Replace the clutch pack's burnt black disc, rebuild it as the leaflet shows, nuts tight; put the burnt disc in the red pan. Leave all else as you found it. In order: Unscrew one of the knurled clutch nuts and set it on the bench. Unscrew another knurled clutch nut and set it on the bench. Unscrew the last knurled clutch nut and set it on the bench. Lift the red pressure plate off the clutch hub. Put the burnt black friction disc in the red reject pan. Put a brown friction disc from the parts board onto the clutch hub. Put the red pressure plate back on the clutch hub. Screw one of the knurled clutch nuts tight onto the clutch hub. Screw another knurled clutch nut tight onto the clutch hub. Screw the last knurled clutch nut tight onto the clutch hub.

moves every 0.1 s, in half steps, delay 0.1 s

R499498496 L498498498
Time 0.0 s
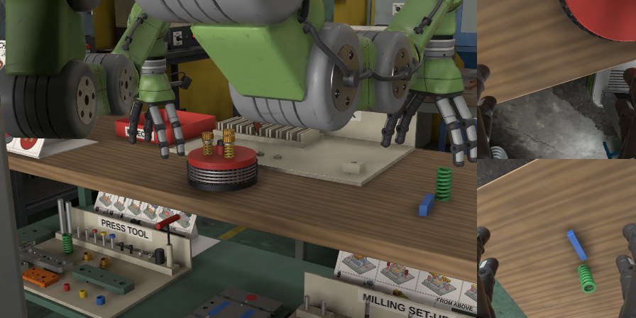C516 R579564494500600500442500582126t518426647i518574647m482574647r482426647e539524431 L456578557500600500558500418126t518574647i518426647m482426647r482574647e446535482

R499492496 L500492498
R499478496e502480502 L501478496e502482502
R499462496e502464502 L501460496e502466502
R499448496e502452502 L499448496e502454502
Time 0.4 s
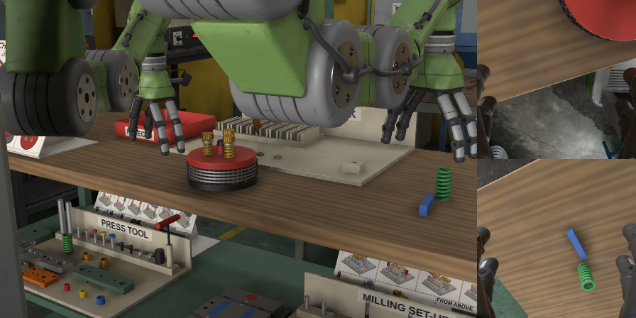C516 R579560494500600500442500582126t518426647i518574647m482574647r482426647e539520432 L456574557500600500558500418126t518574647i518426647m482426647r482574647e446531482

R499450496e502452502 L499450496e502452502
R499452496e502452502 L499452496e502454502
R499458496e500456500 L498458498e502458502
R499466496e500462500 L498468498e502466502
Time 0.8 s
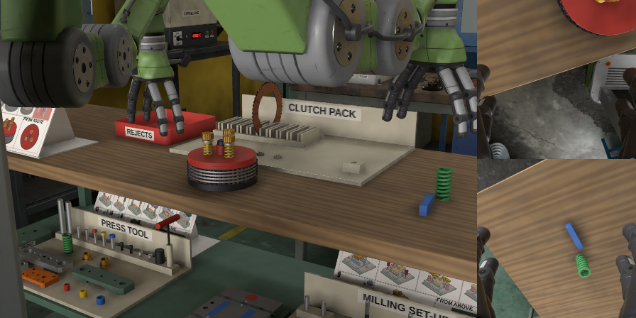C516 R579550494500600500442500582126t518426647i518574647m482574647r482426647e539510432 L456564557500600500558500418126t518574647i518426647m482426647r482574647e446521483

hold
hold
L500498498
hold
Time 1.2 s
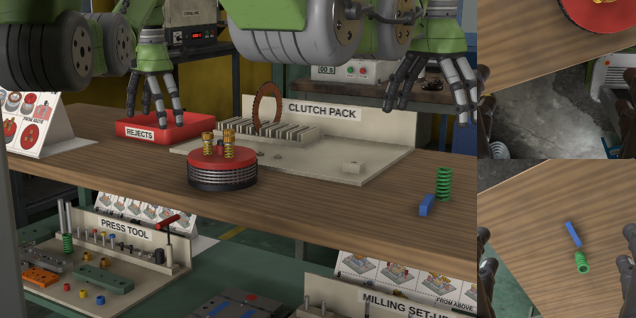C516 R579549494500600500442500582126t518426647i518574647m482574647r482426647e539508431 L456563557500600500558500418126t518574647i518426647m482426647r482574647e446519482

hold
R495522487t500503500i500497500m500497500r500503500 L518498481500514500500
R489548475t500509500i500491500m500491500r500509500e497522493 L538498465500530500500e510518480
R480566451t500512500i500488500m500488500r500512500 L560500449500544500500
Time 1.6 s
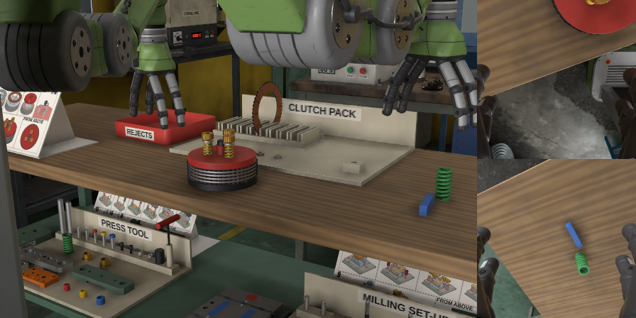C516 R578554492500600499442500582124t518430647i518570647m482570647r482430647e537511429 L459563554500600500549500413126t518574647i518426647m482426647r482574647e447521480

R470562430t500510500i500489500m500489500r500511500e469588442 L574500440500554498500e510508484
R458546409t500508500i500489500m500489500r500511500e462584429 L582504431500560500500e516516462
R453518400t500506500i500489500m500489500r500511500 L582502431500562500500
R452500396t500505500i500489500m500489500r500511500 L581500433500562498500
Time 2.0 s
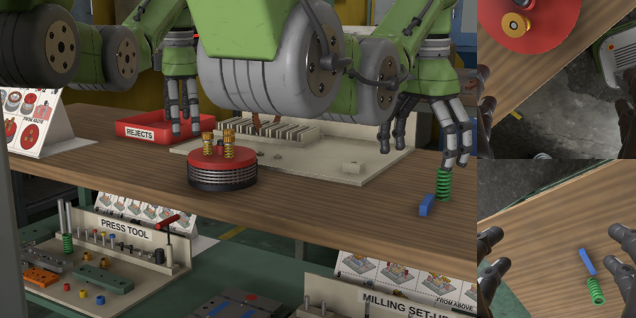C516 R571562476501600501442500582098t518442647i518556647m482556647r482444647e529526415 L476563541499600501510501401126t518574647i518426647m482426647r482574647e450524472

R451502394t500506500i500489500m500489500r500511500 L581504433498562498500
R452498396t500507500i500489500m500489500r500511500 L583504436498560500500
R452500398t500508500i500489500m500489500r500511500 L583504434498560500500
R461500412t500508500i500490500m500490500r500510500 L583504434498562498500e517514485
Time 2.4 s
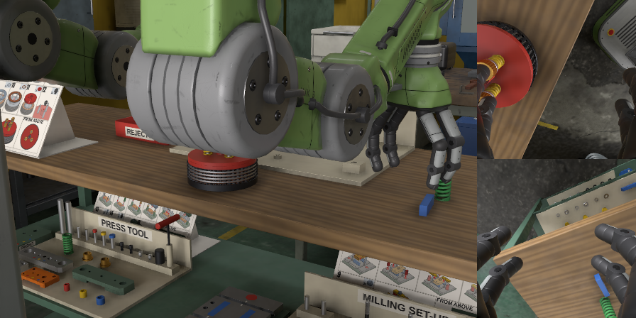C516 R560563455501600501442499582077t518450647i518543647m482543647r482457647e518529396 L492564528499600500467500406126t518574647i518426647m482426647r482574647e452525466

R471500433t500509500i500495500m500495500r500505500 L581502435498562498500
R483498462t500509500i500496500m500496500r500504500 L583502438500560498500
Rt500508500 L580502439500558500500
Rt500503499i500490498m500490498r500510498 L566502446498550500500
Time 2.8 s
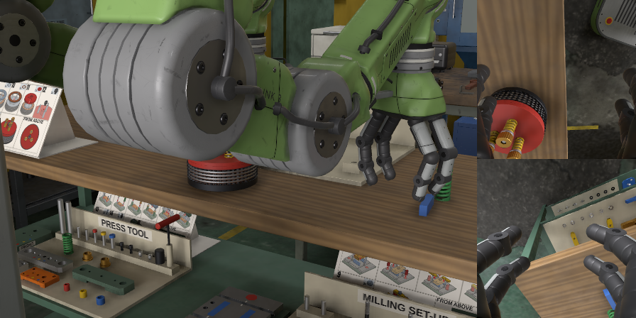C516 R556563446500600501442500582060t518461647i518537647m482537647r482463647e513528388 L509565515500600501430500429126t518574647i518426647m482426647r482574647e457527464

R500500500t500517496i500471492m500471492r500529492 L549502459498538498500
Rt500505499i500495499m500495499r500505499 L525500477498520498500
Rt500500501i500509502m500509502r500491502e494476491 L508498491
Rt500493502i500517504m500517504r500483504
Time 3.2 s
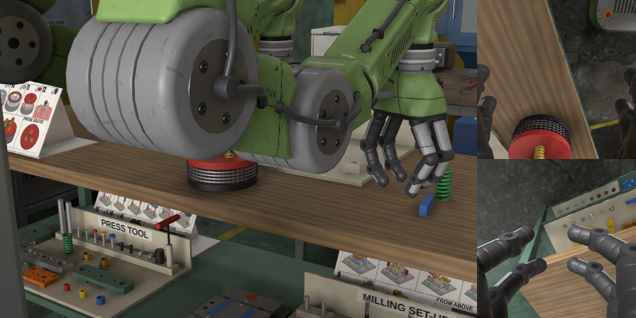C516 R556563446500600500442500582041t518469646i518525645m482525645r482475645e513528389 L516565509500600500418500442126t518574647i518426647m482426647r482574647e459527464

Re493478492
Re493478492
Re493478492
hold
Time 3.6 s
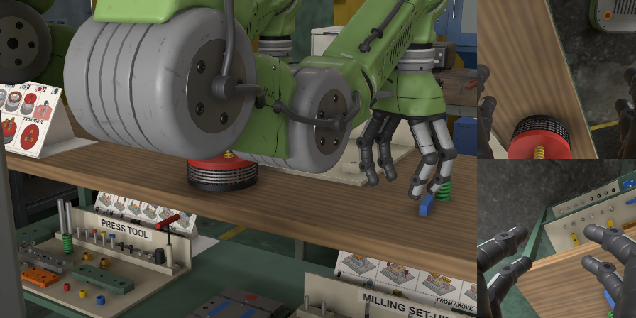C516 R556563446500600500442500582055t518465647i518535647m482535647r482465647e513528389 L516565509500600500419500442126t518574647i518426647m482426647r482574647e459528464

hold
B500502501
B500509506
B501518512
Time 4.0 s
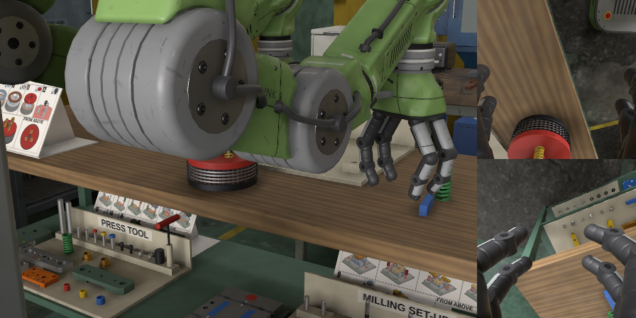C516 R556563446500600500442500582055t518465647i518535647m482535647r482465647e513528389 L516565510500600500419500442126t518574647i518426647m482426647r482574647e459528464

B501528519
B501538525
B500546531
B500553535
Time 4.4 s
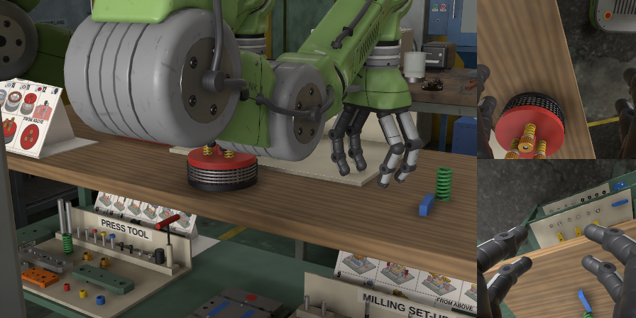C516 R546563462500600500437500578055t518465647i518535647m482535647r482465647e507528401 L502565523500600500422500437126t518574647i518426647m482426647r482574647e450528473

B500558538
B501562540
B500563542
B500563543
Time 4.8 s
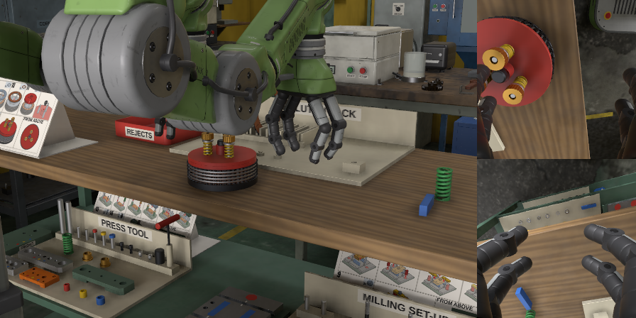C516 R521563496500600500428500569055t518465647i518535647m482535647r482465647e489528432 L469565551500600500431500428126t518574647i518426647m482426647r482574647e421527496

B500562542
B500559539
B500555536
B501549532
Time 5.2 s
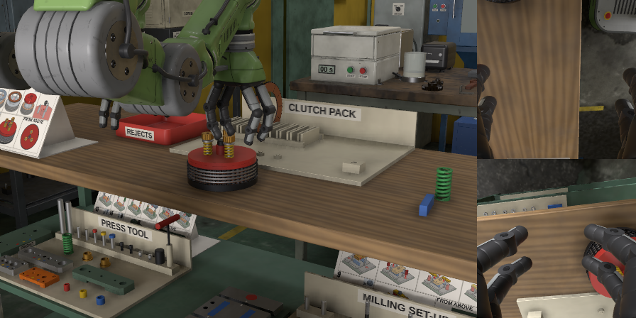C516 R494563523500600500421500561055t518465647i518535647m482535647r482465647e470528455 L437565572501600499440500420126t518574647i518426647m482426647r482574647e396527511

B501541528
B501532522
B500523516
B500513509
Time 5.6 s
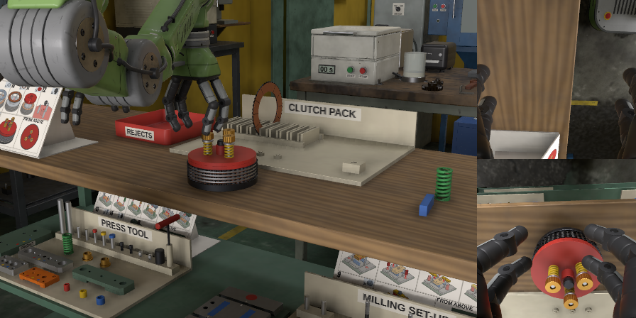C516 R478563537500600500417500556055t518465647i518535647m482535647r482465647e460528466 L418565582501600499445500417126t518574647i518426647m482426647r482574647e383527517

hold
hold
hold
hold
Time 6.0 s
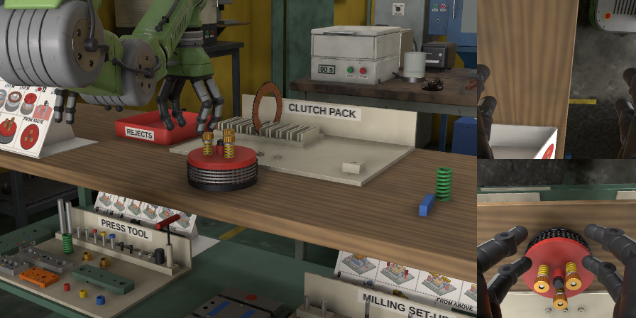C516 R477563538500600500416500555055t518465647i518535647m482535647r482465647e457528469 L416565582500600500446500416126t518574647i518426647m482426647r482574647e379527519

hold
hold
hold
hold
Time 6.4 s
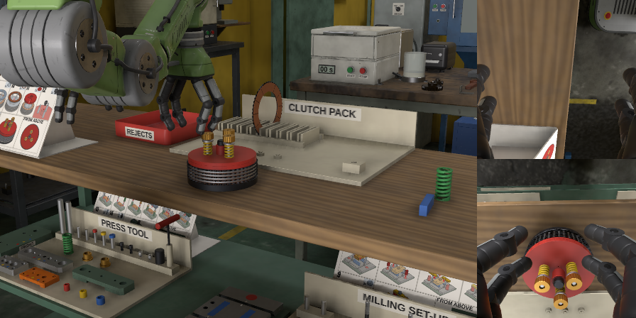C516 R476563538500600500416500555055t518465647i518535647m482535647r482465647e457528469 L416565583500600500446500416126t518574647i518426647m482426647r482574647e379527519

hold
hold
R517500518500518500500t500501500i500499500m500499500r500501500
R532502541500538500500t500512497i500483496m500483496r500517496e519494545
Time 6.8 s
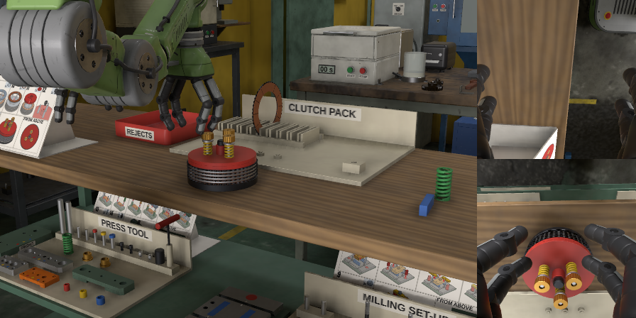C516 R477563539500600500419500558055t518465647i518535647m482535647r482465647e458528470 L416565582500600500446500416126t518574647i518426647m482426647r482574647e379528519

R550504566500556500500t500502500i500497500m500497500r500503500e530486563
R561506580502568498500t500510498i500485497m500485497r500515497e537486577 Le502498502
R567504588502576498500t500497501i500505501m500505501r500495501
R566504583502576498500t500498501
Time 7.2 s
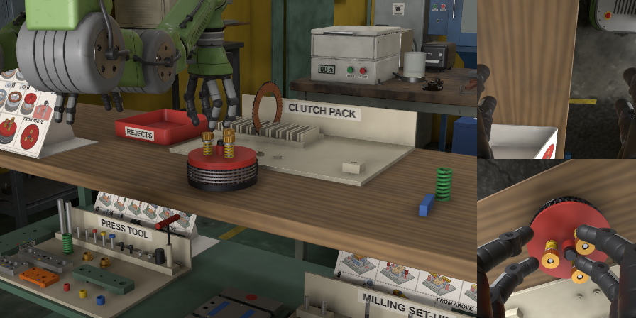C516 R489565555500600499452501588035t518473645i518524645m482524645r482476645e465525486 L416565583500600500446500416126t518574647i518426647m482426647r482574647e379527519

R557502571502564498500e537482567
R544500552504550499500i500504501m500504501r500496501
R523498527504528499500
R509498508
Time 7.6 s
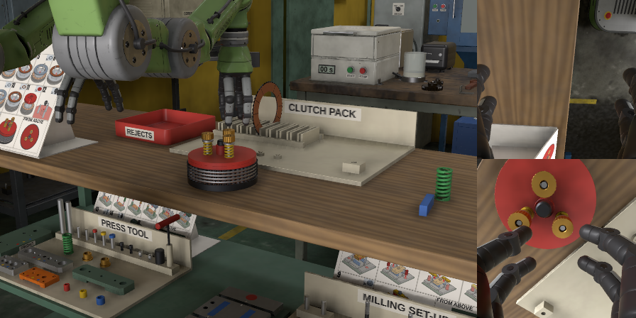C516 R498565567499600499486501599047t518469647i518531647m482531647r482469647e471522497 L416565583500600500446500416126t518574647i518426647m482426647r482574647e379527519

hold
hold
hold
hold
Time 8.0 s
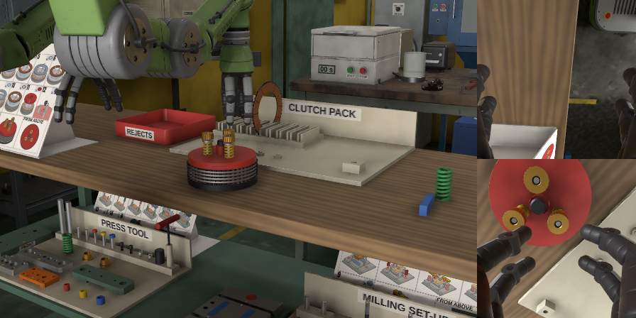C516 R498565567500600500487500599047t518469647i518532647m482531647r482469647e471522497 L416565582500600500446500416126t518574647i518426647m482426647r482574647e379527519

R500516500t500506500i500494500m500494500r500506500
R500532502t500511500i500489500m500489500r500511500
R498538500t500512500i500488500m500488500r500512500
R498532498t500513500i500488500m500488500r500512500
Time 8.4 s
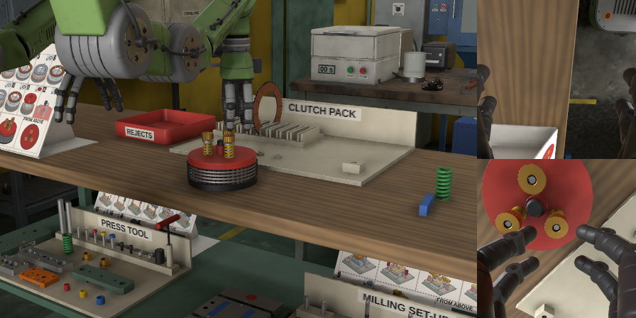C516 R499570567500600500487500599029t518478647i518523647m482523647r482477647e471525497 L416565582500600500446500416126t518574647i518426647m482426647r482574647e379527519

R499520496t500511500i500488500m500488500r500512500
R498506498t500510496i500486495m500486495r500514495
Rt500525486i500465480m500468481r500532481
Rt500537474i500450460m500457464r500543464
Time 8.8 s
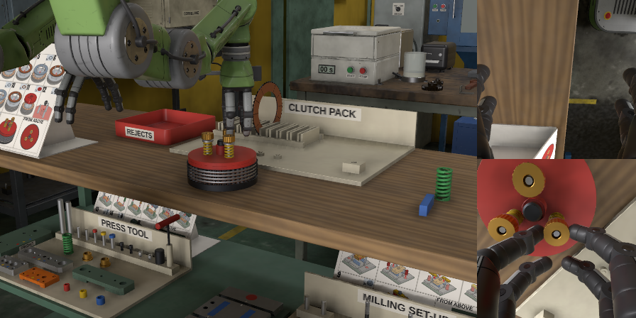C516 R498573567500600500486500599020t518483647i518518647m482506642r482494642e471527497 L416565582500600500446500416126t518574647i518426647m482426647r482574647e379527519

Rt500539473i500448457m500462467r500538467
Rt500541472i500447457m500461468r500539468
Rm500462469r500538469
hold
Rt501540473
R500498498500500500500
R500498500500486500500
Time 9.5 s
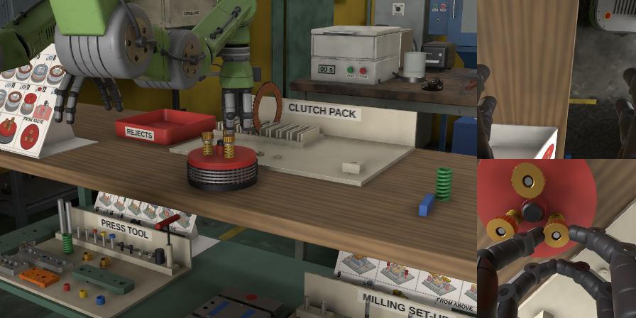C516 R498573567500600500486500599018t518484646i518517646m482504641r482496641e471527497 L416565582500600500446500416126t518574647i518426647m482426647r482574647e379527519

R499498504500472500500
R497498504500464500500
R497498504502462500500
R497498504502462500500
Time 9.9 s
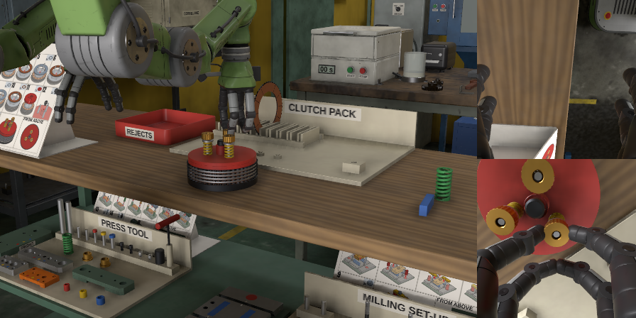C516 R498573568500600500467500594018t520484646i518517646m482504641r482496641e471526497 L416565582500600500446500416126t518574647i518426647m482426647r482574647e379527519

R495498503500462500500
R495498503500462500500
R495498503500460500500
R493498503500460500500
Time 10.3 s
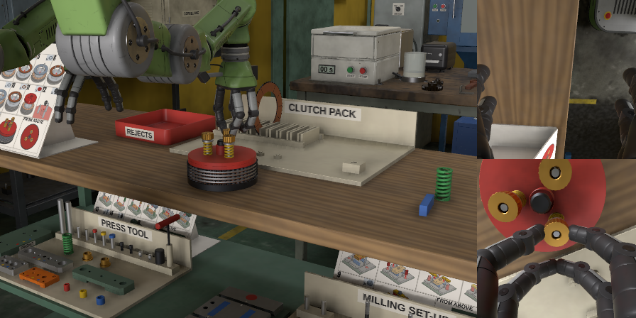C516 R498573569500600500441500581018t520484646i518517646m482504641r482496641e471524498 L416565582500600500446500416126t518574647i518426647m482426647r482574647e379527519

R493498503500460500500
R494498501502462500500
R494498501502462500500
R494498501500462500500
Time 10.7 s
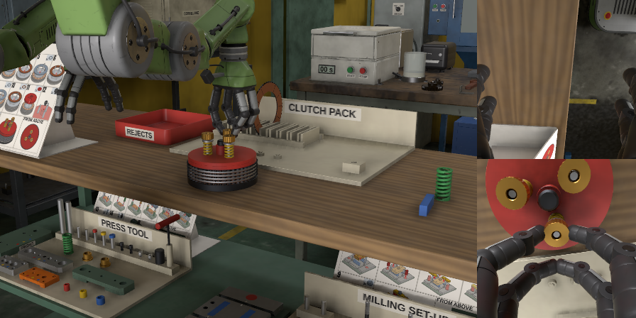C516 R497573570500600500421499561018t519484646i518517646m482504641r482496641e470523498 L416565582500600500446500416126t518574647i518426647m482426647r482574647e379527519

R494498501500466500500
R496498499500478500500
hold
hold
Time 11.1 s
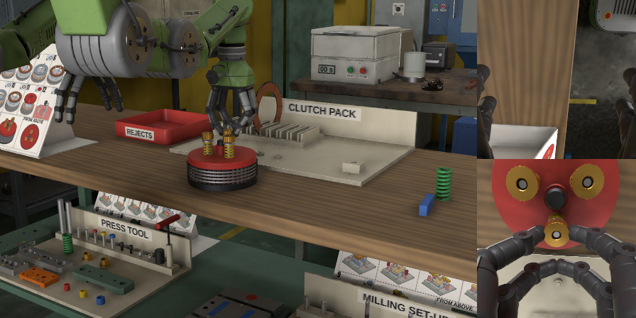C516 R496573571500600500412500547018t519484646i518517646m482504641r482496641e470523499 L416565582500600500446500416126t518574647i518426647m482426647r482574647e379527519

hold
hold
R499496496
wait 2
R497496495
hold
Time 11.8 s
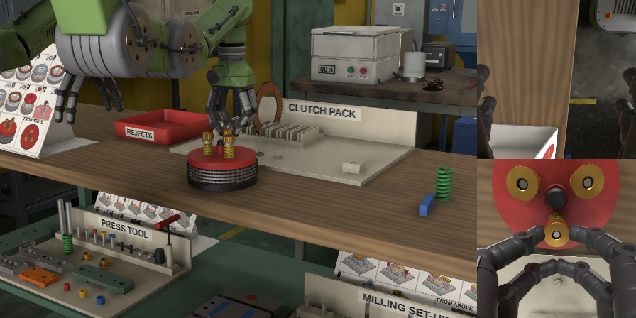C516 R496573571500600500412500547018t519484646i518517646m482504641r482496641e470523498 L416565583500600500446500416126t518574647i518426647m482426647r482574647e379527519

hold
Rt500523490i501468484m500478487r500522487
Rt501500500i500499500m500499500r500501500
Rt500499500i500501500m500501500r500499500
Rt500499500i500501500
Rt500500499m500500499r500500499
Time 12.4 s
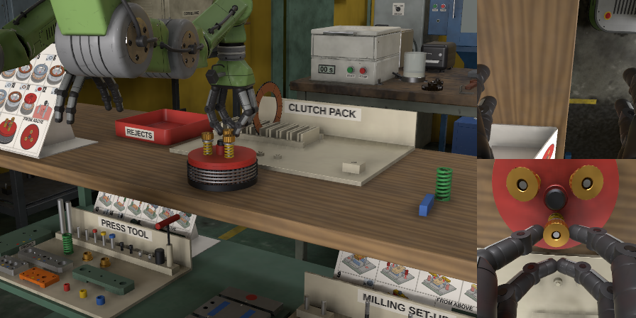C516 R496573570500600500412500547023t519481646i518520647m482507642r482493642e470523498 L416565582500600500446500416126t518574647i518426647m482426647r482574647e379527519

hold
hold
hold
R503498515
R505498546t499501499i500500499
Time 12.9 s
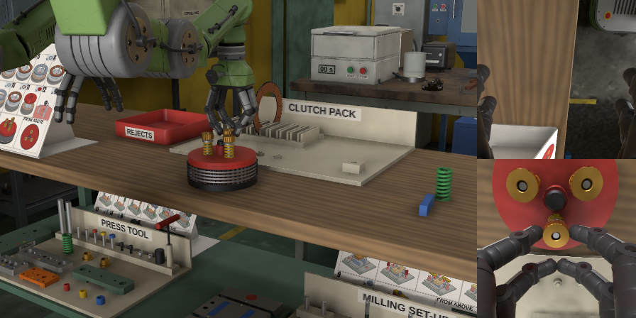C516 R496573571500600500412500547024t519480646i518520647m482507641r482493641e470522500 L416565582500600500446500416126t518574647i518426647m482426647r482574647e379527519

R516496548
R535498518i500499500
R526498463t500501500i500500501m500506502r500494502
R486498411t500500502m500509504r500491504
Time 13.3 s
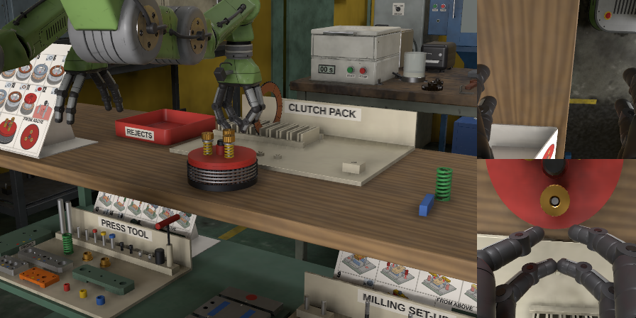C516 R501573575499600500412500547022t518481645i518519646m482508642r482492642e473519503 L416566583500600499446500416126t518574647i518426647m482426647r482574647e379527519

R448498405t500499501m500510504r500490504
R438502446t500499501m500507503r500493503
R461496518i500494498m500504501
R507504575r500498501
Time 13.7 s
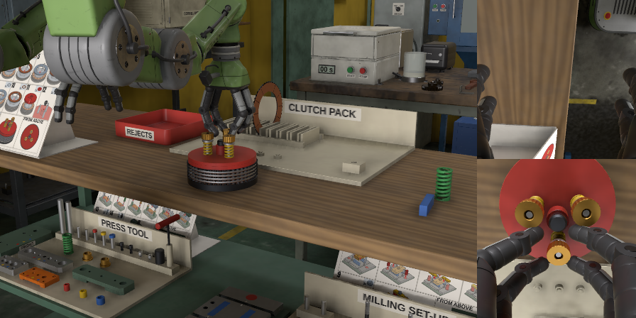C516 R492572566500600501412500547020t518480646i518516646m482519646r482480646e467525494 L416565582500600500446500416126t518574647i518426647m482426647r482574647e379527519

R542502591i500503501
R558494553
R538498485
R494498421i500501500m500501501r500499500
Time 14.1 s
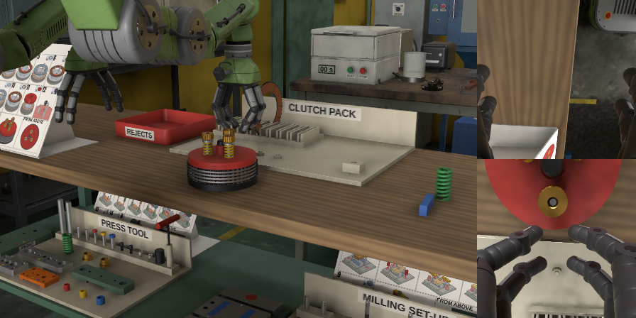C516 R501573577499600499412500547024t518480647i518519647m482518646r482481646e473518506 L416566583500600500446500416126t518574647i518426647m482426647r482574647e379527519

R454496398
R436496435
R455496501i500492498
R498502569i500498500
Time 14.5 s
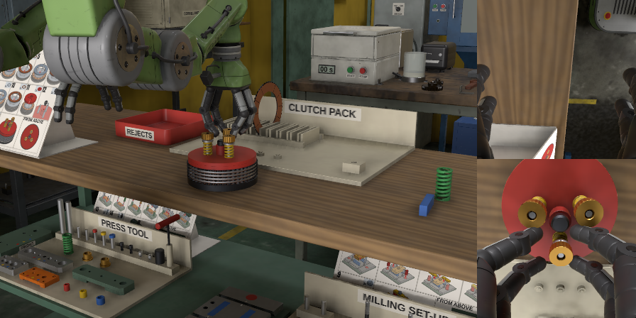C516 R492572565500600501412500547020t518480647i518516645m482520647r482480646e467526494 L415565582500600500446500416126t518574647i518426647m482426647r482574647e379527519

R537504596i500504501e535438589
R556498563
R545498501
R502498431
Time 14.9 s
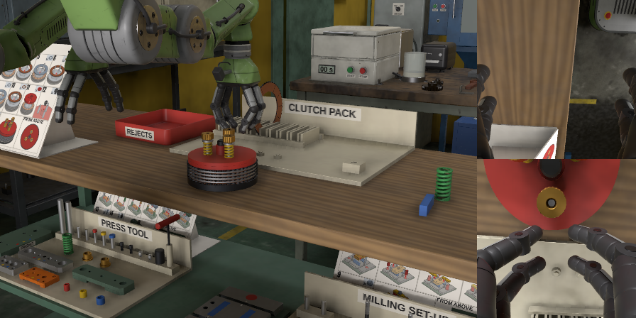C516 R500573577499600499412500547024t518480647i518519646m482520647r482480646e473517506 L416566583500600499446500416126t518574647i518426647m482426647r482574647e379527519

R458492397
R439494428
R448498487i500491498
R490502559i500497500m500499499
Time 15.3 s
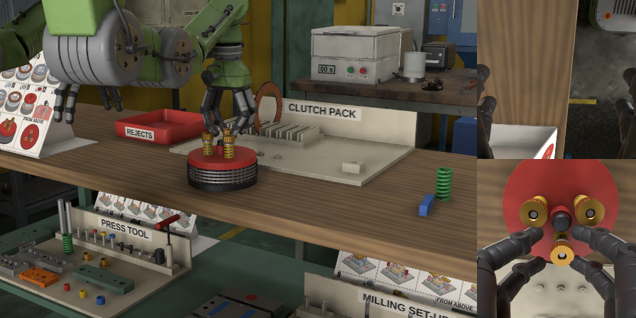C516 R492572565501600502412500547021t518479647i518516645m482520647r482480646e467525493 L415565582500600500446500416126t518574647i518426647m482426647r482574647e379527519

R531506596
R556500573i500503501
R550494517
R510496443
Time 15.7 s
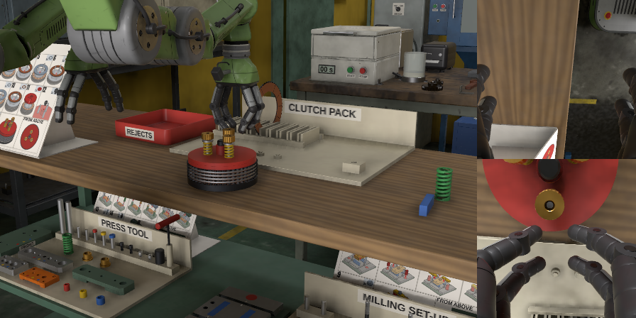C516 R501573577499600499412500547024t518480647i518520647m482520646r482480646e473518505 L416566583500600499446500416126t518574647i518426647m482426647r482574647e379527519

R466492399
R442496418
R444500474i500491498
R482500549m500499500
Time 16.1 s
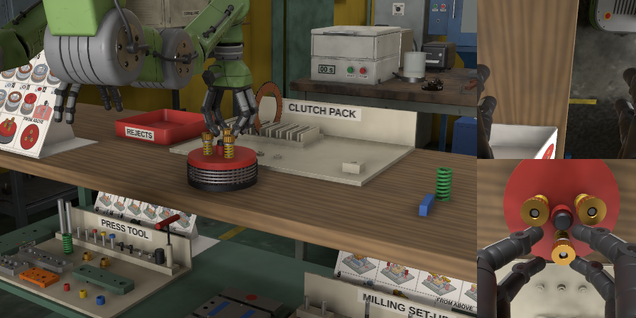C516 R493571565501600502412500547023t518479647i518517646m482521647r482480646e467526493 L415565582500600500446500416126t518574647i518426647m482426647r482574647e379527519

R523508595
R553500580i500503501r500501500
R553494530
R520498455
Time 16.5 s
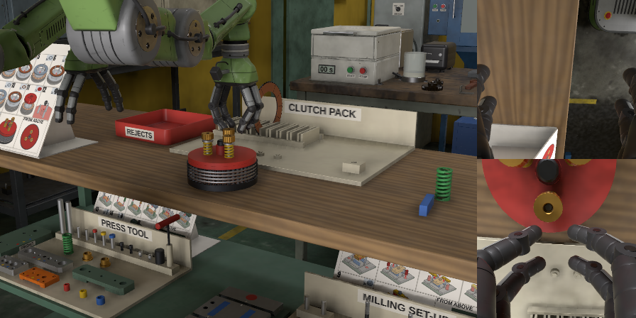C516 R500573578499600499412500547023t518480647i518519647m482520646r482480647e473518505 L416566583500600499446500416126t518574647i518426647m482426647r482574647e379527519

R474496401
R443496410
R441500459
R474498537
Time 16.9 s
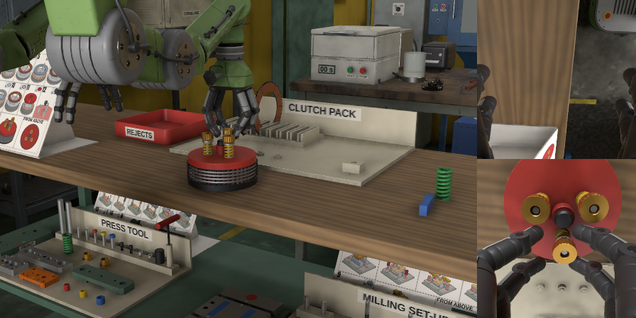C516 R493571564501600502412500547024t518479647i518519646m482521647r482480647e467526493 L415565582500600500446500416126t518574647i518426647m482426647r482574647e379527519

R514506589
R547500588e538440583
R555494540
R529498469
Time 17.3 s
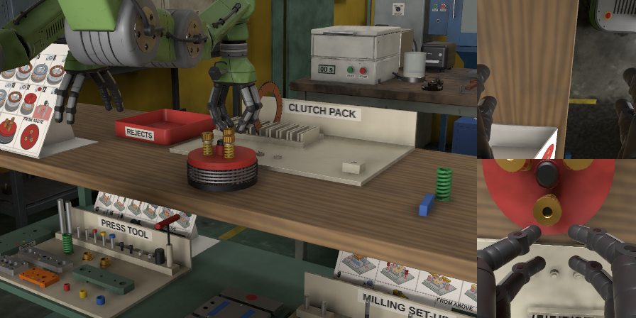C516 R500573578499600499412500547024t518480647i518519647m482520647r482480647e473518506 L416565583500600500446500416126t518574647i518426647m482426647r482574647e379527519

R484496411
R449496403
R437502448
R463498521
